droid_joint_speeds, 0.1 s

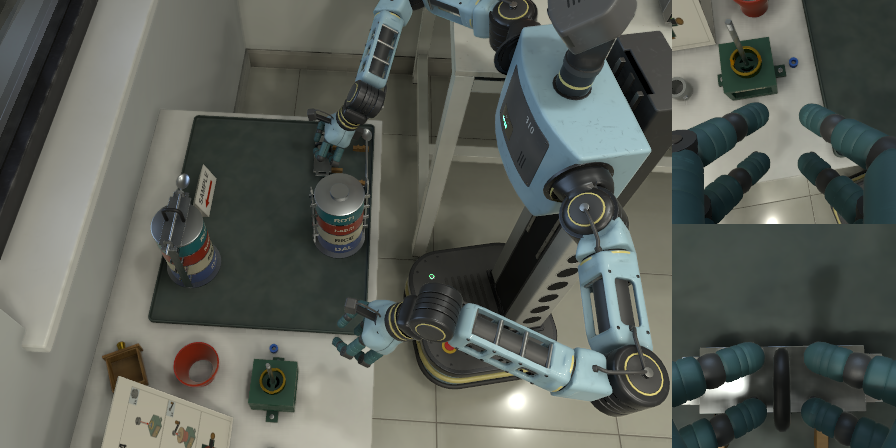R joints 77 58 -101 120 -136 70 -5, 486 -220 30, 46 -9 -88, -19 -98 0, 19, tips 19 -18 109, 19 18 109, -19 18 109, -19 -18 109. L joints 54 84 -41 115 -92 69 -82, 509 337 237, 53 -21 -82, -38 -93 0, 18, tips 18 17 131, 19 -17 131, -19 -17 131, -19 17 131. Torso joints 718. Base. Camera 590 697 1260, -8 -50 -87, -99 15 0

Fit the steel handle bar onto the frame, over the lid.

[0.00, 0.00, 0.00, 0.00, 0.00, 0.00, 0.00, 0.91, 0.000, 0.026, 0.000, 0.000, -0.025, -0.001, 0.000, -0.025, -0.001, 0.000, 0.025, -0.001, 0.00, 0.00, 0.00, 0.00, 0.00, 0.00, 0.00, 0.84, 0.000, 0.000, 0.000, 0.000, 0.000, 0.000, 0.000, 0.000, 0.000, 0.000, 0.000, 0.000, 0.000, 0.000, 0.000, 0.00]
